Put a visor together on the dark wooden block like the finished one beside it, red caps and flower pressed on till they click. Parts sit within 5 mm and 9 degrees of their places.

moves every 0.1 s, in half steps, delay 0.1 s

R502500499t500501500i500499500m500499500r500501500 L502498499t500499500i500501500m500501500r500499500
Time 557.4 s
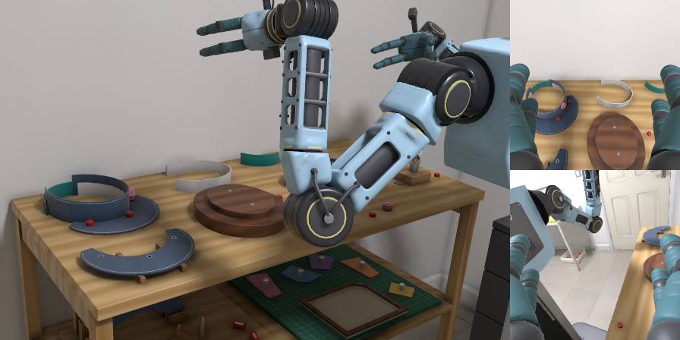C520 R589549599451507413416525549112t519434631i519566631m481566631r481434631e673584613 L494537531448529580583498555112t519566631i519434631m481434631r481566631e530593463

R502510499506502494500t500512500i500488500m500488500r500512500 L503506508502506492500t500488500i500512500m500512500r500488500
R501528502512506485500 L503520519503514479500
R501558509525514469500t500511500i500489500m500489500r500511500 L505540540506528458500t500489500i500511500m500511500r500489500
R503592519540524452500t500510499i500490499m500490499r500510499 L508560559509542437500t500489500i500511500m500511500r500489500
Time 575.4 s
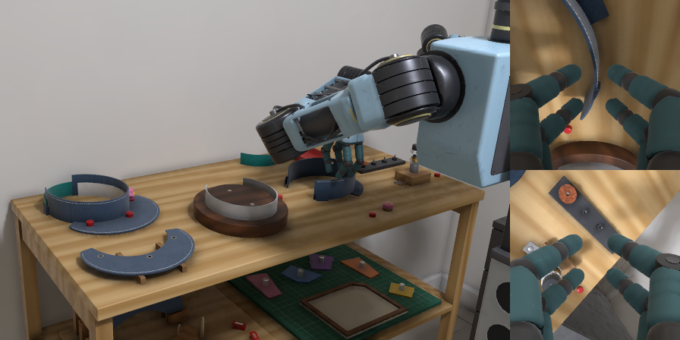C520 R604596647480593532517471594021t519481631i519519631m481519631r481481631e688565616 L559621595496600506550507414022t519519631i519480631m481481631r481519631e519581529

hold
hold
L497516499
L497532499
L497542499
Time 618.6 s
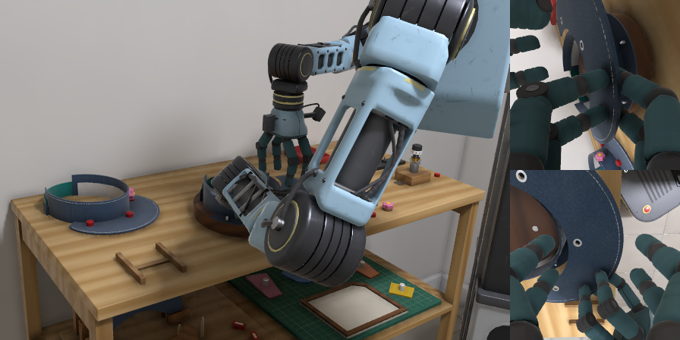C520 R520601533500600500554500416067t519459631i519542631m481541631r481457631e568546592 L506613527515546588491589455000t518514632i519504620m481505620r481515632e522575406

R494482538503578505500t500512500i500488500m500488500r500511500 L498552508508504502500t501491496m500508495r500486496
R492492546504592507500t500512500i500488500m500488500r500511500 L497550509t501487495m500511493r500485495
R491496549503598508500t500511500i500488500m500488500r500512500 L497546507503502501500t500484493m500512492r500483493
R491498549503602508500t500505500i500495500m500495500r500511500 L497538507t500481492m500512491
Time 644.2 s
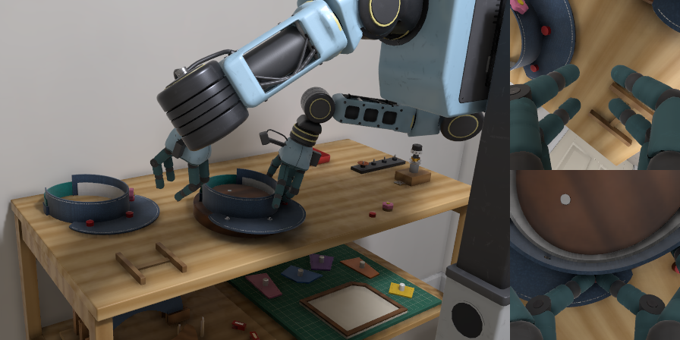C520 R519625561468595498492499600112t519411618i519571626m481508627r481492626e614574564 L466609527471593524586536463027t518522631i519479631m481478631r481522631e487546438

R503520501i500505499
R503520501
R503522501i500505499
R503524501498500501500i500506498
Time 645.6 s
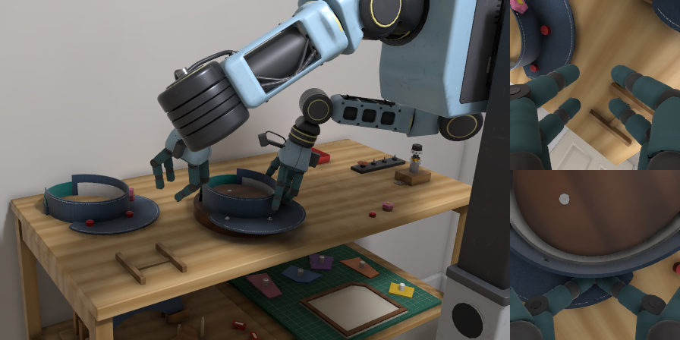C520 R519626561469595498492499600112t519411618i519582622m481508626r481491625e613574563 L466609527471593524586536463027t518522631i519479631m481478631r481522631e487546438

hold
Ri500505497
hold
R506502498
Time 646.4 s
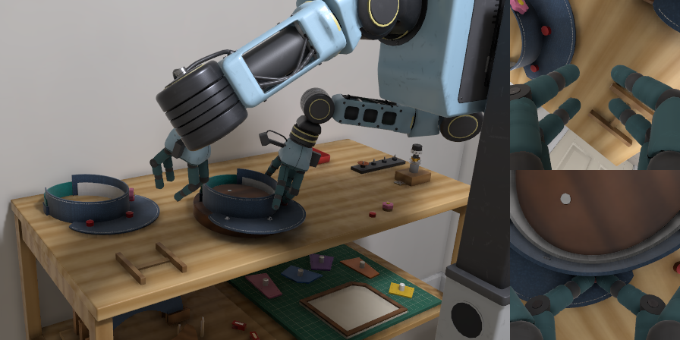C520 R519626560468595498492500600112t519411618i519588618m481508627r481492626e614575563 L466609527471593524586536463027t518522631i519479631m481478631r481522631e487546438

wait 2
Rm500487494r500511494
Rm500507498r500491499
Rr500493498
hold
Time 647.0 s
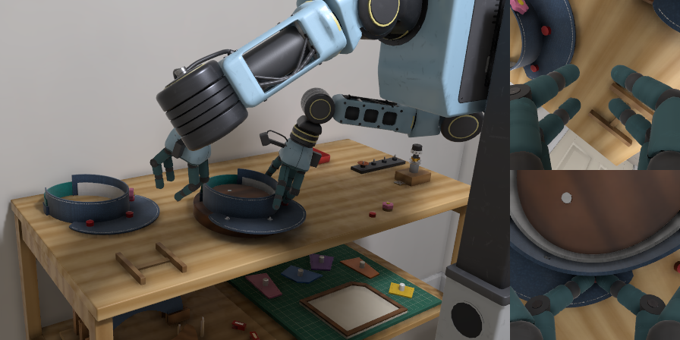C520 R520626560468595498492499600112t519411618i519588618m481509626r481492626e614575563 L466609527471593524586536463027t518522631i519479631m481478631r481522631e487545438

Rm500507498r500490500
Rm500511502r500489503
Rm500506504r500494504
Rm500501503r500499503
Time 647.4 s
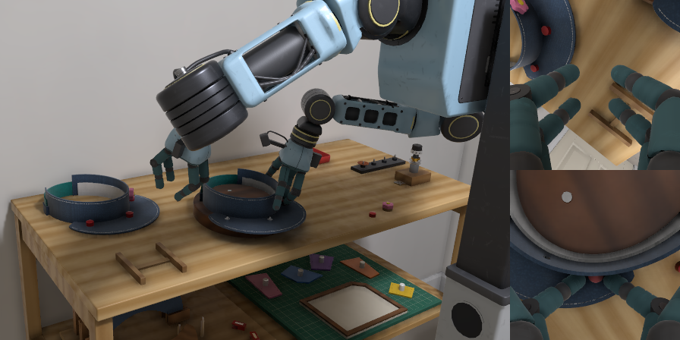C520 R520626560468595498492500600112t519411618i519588618m481517624r481481625e614575563 L466609527471593524586536463027t518522631i519479631m481478631r481522631e487545438

Rm500499503r500501503
Rm500500503r500500503
Rm500502503r500499503
hold
Rm500502501r500499501
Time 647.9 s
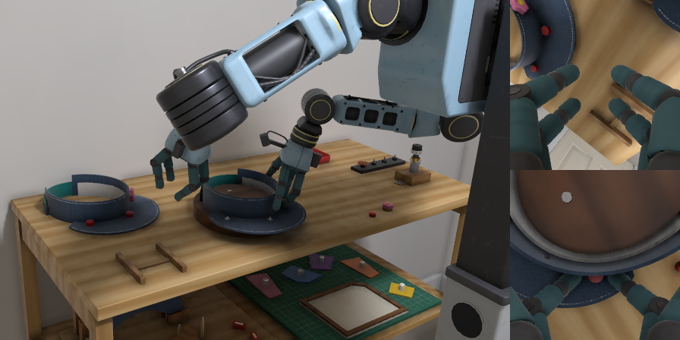C520 R520626560468595498492500600112t519411618i519588618m481521630r481478630e614575563 L466609527471593524586536463027t518522631i519479631m481478631r481522631e487545438

Rm500501501r500498501
Rr500497501
R504496499r500496502 L506500501
R507480500r500495502 L522500507502500496500
R513458501 L545498518506502494500
R524436515503500501500r500499500 L581498533507502488500
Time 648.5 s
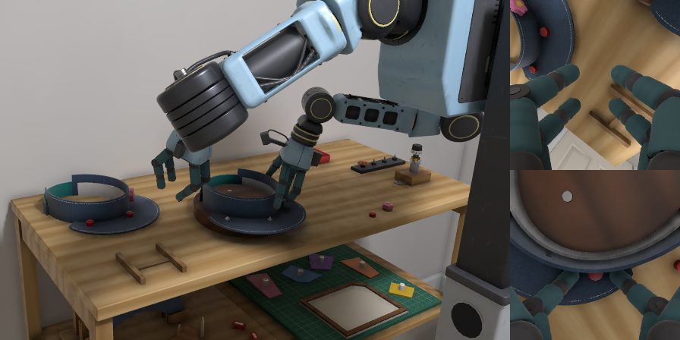C520 R520624560468595498492500600112t519411618i519588618m481523631r481475632e615575563 L468609527472593524586536463027t518522631i519479631m481478631r481522631e487546438

R539426534504502499500r500502499 L614498547511504483500
R567440566509502496500r500503499 L640498557513504480500
R592460597512502492500r500503499e570490552 L651498564515506479500
R611478619515502490500e588486557 L655498566516506477500
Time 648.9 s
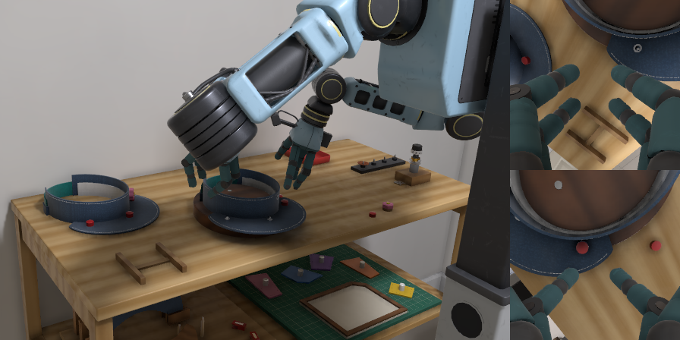C520 R527614566468595501492497600112t519411618i519588618m481523631r481476632e619575567 L485609534480593530588530464027t518522631i519479631m481478631r481522631e490553441

R620486629518502491500e598480558 L657500565516506477500
R622490633520504490500e602474553 L657502565516504477500
R625490633520504490500 L659504564516504477500
R625490633520504490500 L657510565517506475500
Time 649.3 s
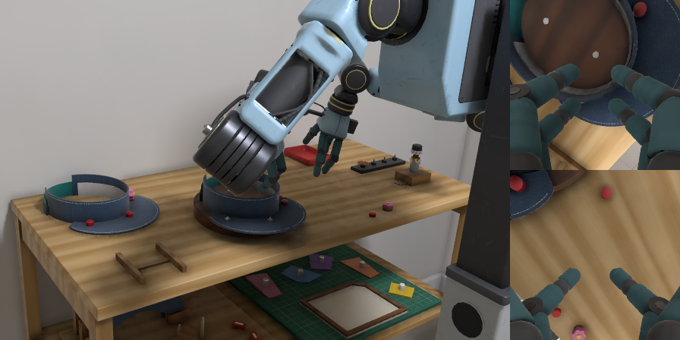C520 R545612586473596510493488599112t519411618i519588618m481523631r481477631e633572575 L509609545492592537590523463027t518522631i519479631m481478631r481522631e497564448

R625490633520504490500 L657516565517506475500
R623490634520502490500 L654524564518506476500
R623490634520502490500 L654528564516506477500e573546550
R622490633520502490500 L653534563516506477500e575538549
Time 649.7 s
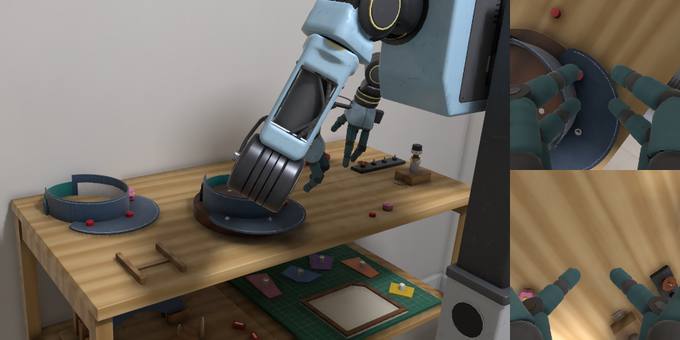C520 R565611607478596520494479598112t519411618i519588618m481523631r481477631e650566581 L534612555505589545592514463027t518522631i519479631m481478631r481522631e509574456

R621490631518504491500 L653536563516504477500e577532548
R618490626518504491500 L652538561516504477500e580528546
R610490617518504491500 L651540559516504477500e579524544
R590492594514502493500 L638550554515506479500
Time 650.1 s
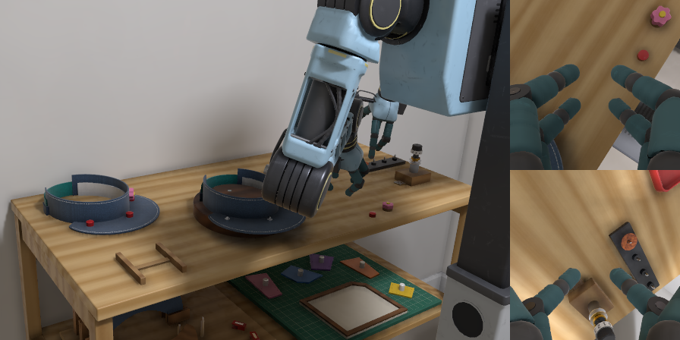C520 R584610628483594529494470595112t519411618i519588618m481523631r481477631e663557584 L558617565516584552592507461027t518522631i519479631m481478631r481522631e521580464

R565492570511502495500 L618558545514504481500
R539494541 L579562530510504486500
L544558512
L517542501
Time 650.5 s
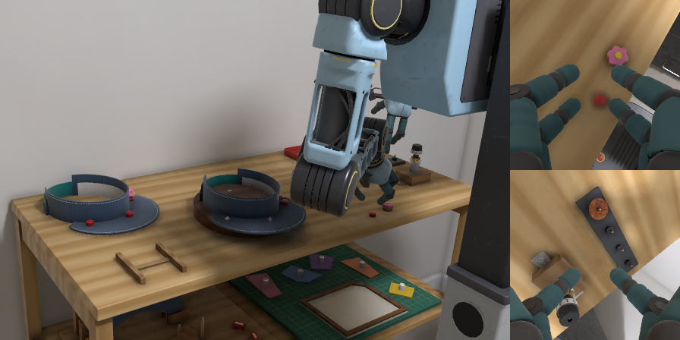C520 R594609639486593534495465594112t519411618i519588618m481523631r481477631e669552585 L576626573525579557591501459027t518522631i519479631m481478631r481522631e532582470

R502498499502500499500 L503524498
hold
hold
hold
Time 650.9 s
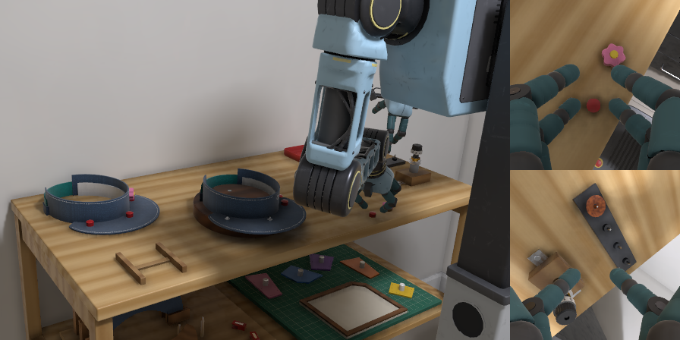C520 R595609640486593535494464593112t519411618i519588618m481523631r481477631e670551585 L578630573526578557591500459027t518522631i519479631m481478631r481522631e533583470

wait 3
R498498497 L498500497
R497498495 L497500495
hold
R497498495
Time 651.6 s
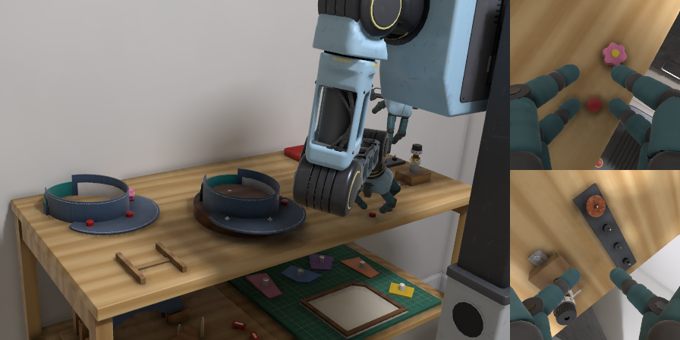C520 R595609639486593535494464593112t519411618i519588618m481523631r481477631e670552585 L577630573526578557591500459027t518522631i519479631m481478631r481522631e533583470

hold
hold
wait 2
L500502500
L500508500
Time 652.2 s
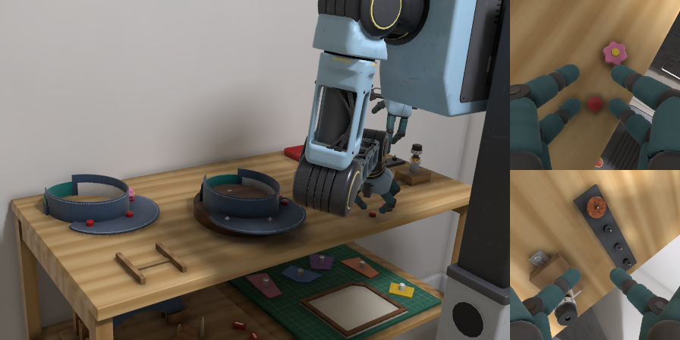C520 R594609639486593535494464593112t519411618i519588618m481523631r481477631e670552585 L577630572526578557591500459027t518522631i519479631m481478631r481522631e533583470

L500512500
L501514497
L501512497
L501512497
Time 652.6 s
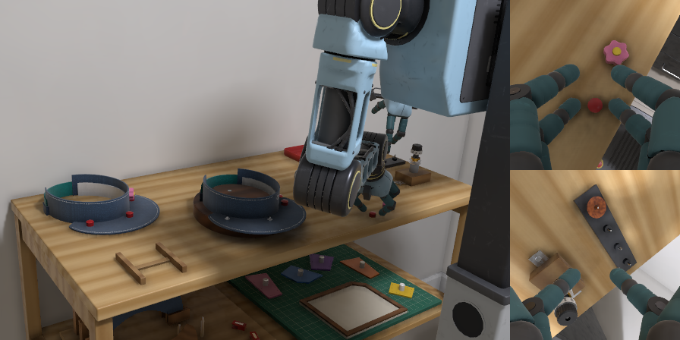C520 R594609639486593535494464593112t519411618i519588618m481523631r481477631e670552585 L577632573526578557591500459027t518522631i519479631m481478631r481522631e533583470

L501510497
L499510498
L499498498
hold
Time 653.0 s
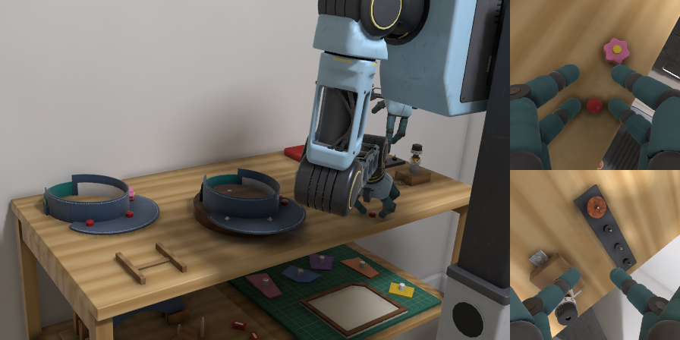C520 R594609639486593535494464593112t519411618i519588618m481523631r481477631e670552585 L577633573526578557591500459027t518522631i519479631m481478631r481522631e534583471

hold
hold
hold
hold
L499498496
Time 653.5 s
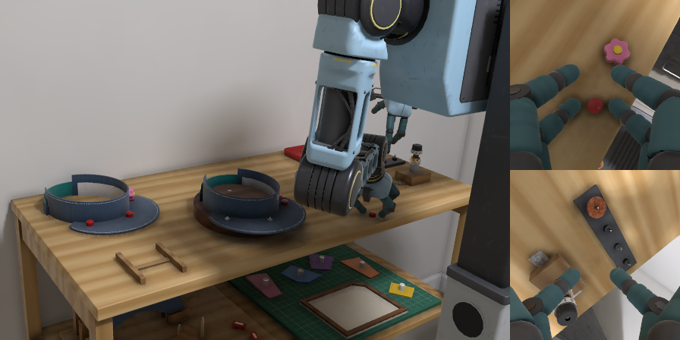C520 R594609639486593535494464593112t519411618i519588618m481523631r481477631e669552585 L577633573526578557591500459027t518522631i519479631m481478631r481522631e534583471

L501496497
hold
L501496497
hold
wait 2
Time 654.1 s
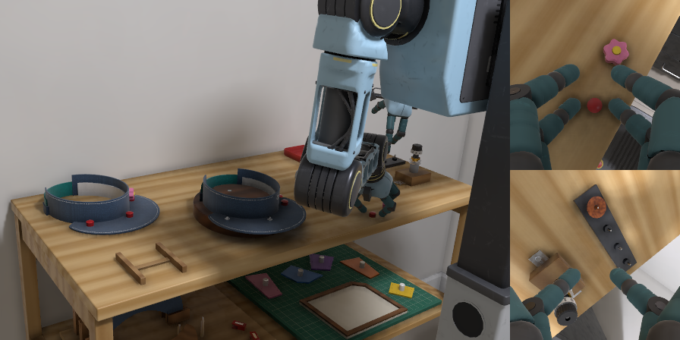C520 R594609639486593535494464593112t519411618i519588618m481523631r481477631e670552585 L577632573526578557591500459027t518522631i519479631m481478631r481522631e534583470

L499500498
L499502498
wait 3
Lt500511500i500490500m500508500r500492500
Lt500528500i500482501m500517494r500483494
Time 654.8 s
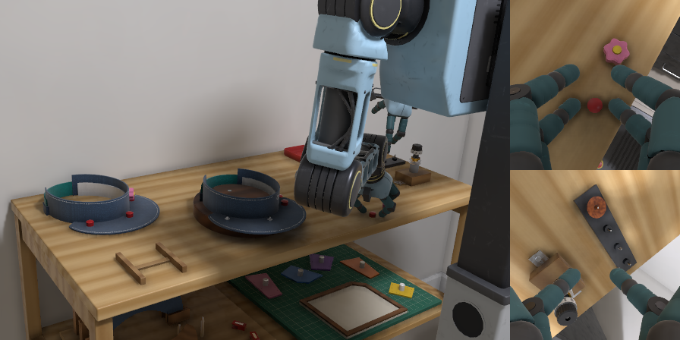C520 R594609639486593535494464593112t519411618i519588618m481523631r481477631e670552585 L577633573526578557591500459027t518522631i519479631m481478631r481522631e534583471

Lt500528501i500482501m500517494r500483494
Lt500528499i500482500m500517493r500484493
Lt500527495i500482499m500516492r500484492
Lt500524494i500482498m500515492r500485492
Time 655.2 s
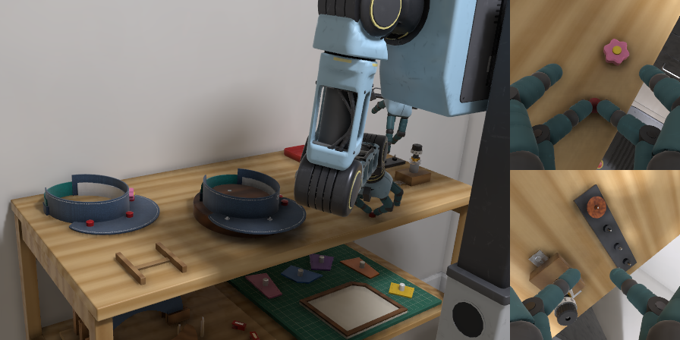C520 R594609639486593535494464593112t519411618i519588618m481523631r481477631e670552585 L577633573526578557591500459073t518551632i519461632m481491627r481509627e534583471

Lt500520493i500482497m500515492r500485492
Lt501516493i500483496
Lt501513493i500486496
Lt500511494i500489497
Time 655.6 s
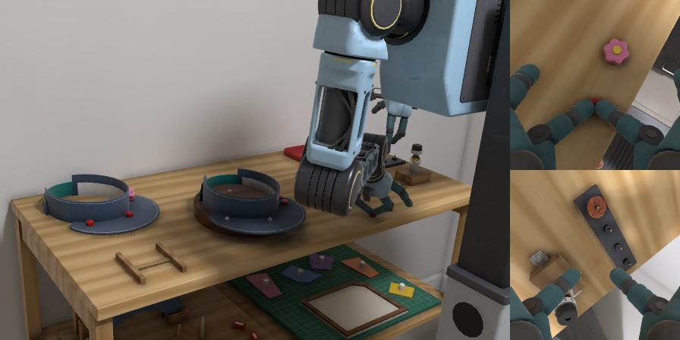C520 R594609639486593535494464593112t519411618i519588618m481523631r481477631e669552585 L577633573526578557591500459112t518577624i519441629m481492627r481508627e534583471

Li500492498
hold
hold
L493482493500496500500
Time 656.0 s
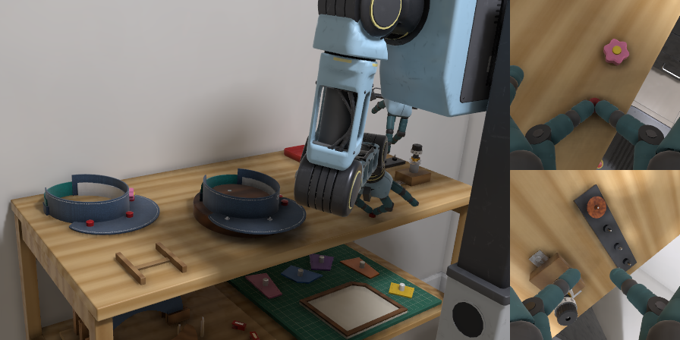C520 R594609639486593535494464593112t519411618i519588618m481523631r481477631e669552585 L577633573526578557591500459112t518588618i519430626m481492627r481508627e534583471

L481464486498490501500
L449450469494474502500
L415444450488458500500
L385442434487444502500e500492426
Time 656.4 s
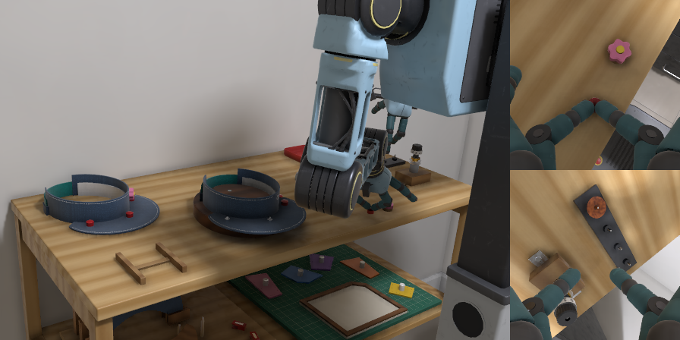C520 R594609639486593535494464593112t519411618i519588618m481523631r481477631e670552585 L574629571523579557593500463112t518588618i519429626m481492627r481508627e534583468

L370442425488434503500e501488421
L363444422491430504500
L360446421496428505500
L357454419499426506500
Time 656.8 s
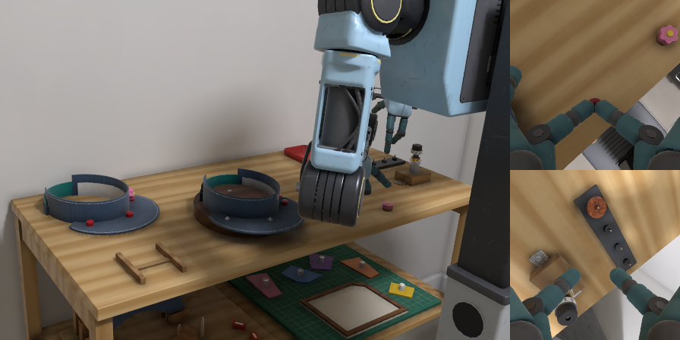C520 R594609639486593535494464593112t519411618i519588618m481523631r481477631e670552585 L555620561505582556600499494112t518588618i519429626m481492627r481508627e533581456

L356466418503426505500e514474422
L354478416507426507500e514470422
L359492420512428507500e515468428
L379510436512440507500e514472445
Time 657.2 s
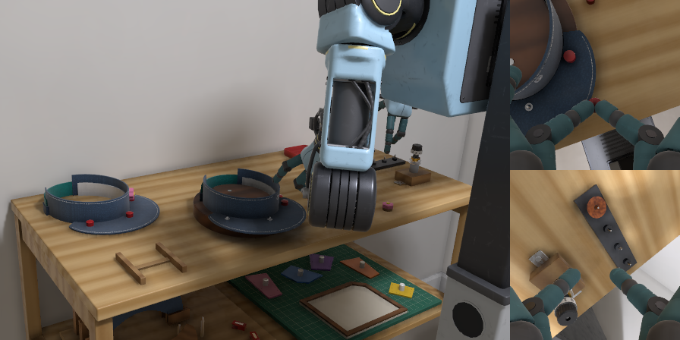C520 R594609639486593535494464593112t519411618i519588618m481523631r481477631e670552585 L533614549482582554595500532112t518588618i519429626m481492627r481508627e535577443

L406528454510454505500e513482465
L439540476506472506500e510492486
L466544491e506500498
L484532498
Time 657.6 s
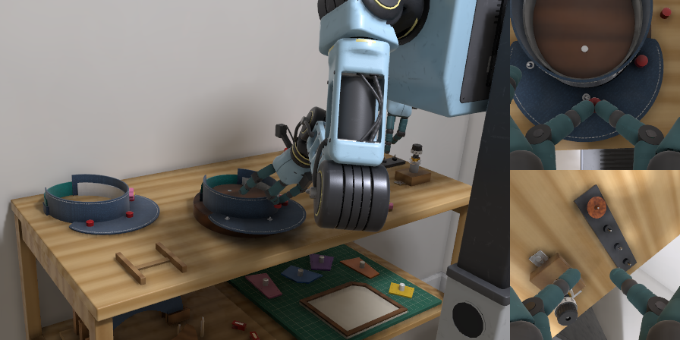C520 R594609639486593535494464593112t519411618i519588618m481523631r481477631e669552585 L516617541465578552582499557112t518588618i519429626m481492627r481508627e537574436

hold
hold
hold
hold
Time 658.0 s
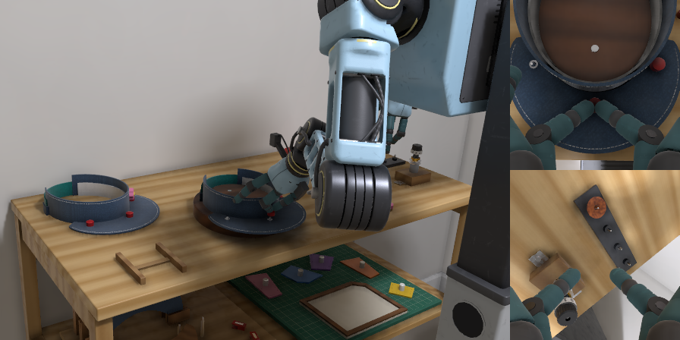C520 R594609639486593535494464593112t519411618i519588618m481523631r481477631e669552585 L514621541463578551581500559112t518588618i519429626m481492627r481508627e537574437

hold
hold
hold
L502500499
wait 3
L497500499
L497500502
L497504502
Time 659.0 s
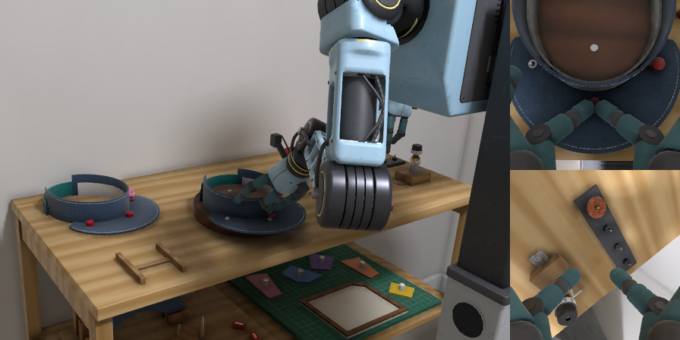C520 R594609639486593535494464593112t519411618i519588618m481523631r481477631e669552585 L514621542463578551581500559112t518588618i519429626m481492627r481508627e537574437

L498510501
L499514498
L501514497
hold
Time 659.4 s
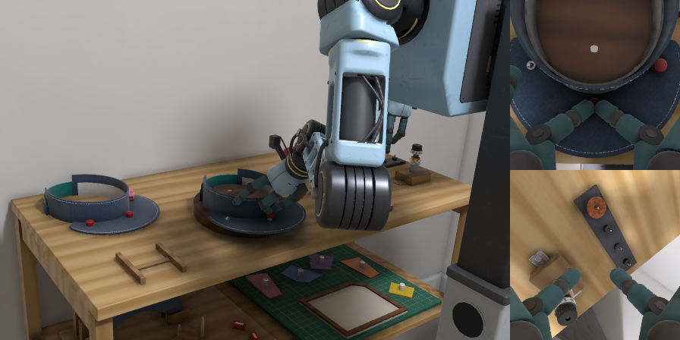C520 R594609639486593535494464593112t519411618i519588618m481523631r481477631e669552585 L514622542463578551581500559112t518588618i519429626m481492627r481508627e537574438

hold
hold
L499502498
L499506498
